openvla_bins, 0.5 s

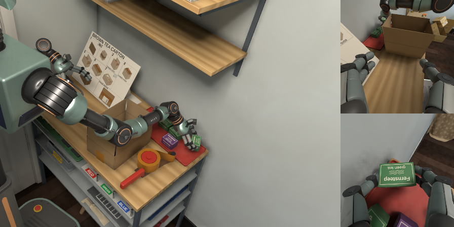R 124 140 1550, 56 69 46, -18 64 -74, 67, tips 0 -43 145, 12 41 146, -12 41 146. L -432 -145 1487, 69 71 14, -44 56 -71, 99, tips 0 59 146, 12 -58 147, -12 -58 147. Base. Camera 1178, 16 -73 -67

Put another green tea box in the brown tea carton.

131 115 117 128 128 128 105 128 128 128 128 128 128 128 128 128 128 128 128 128 128 128 202 128 128 128 128 128 128 128 128 128 128 128 128
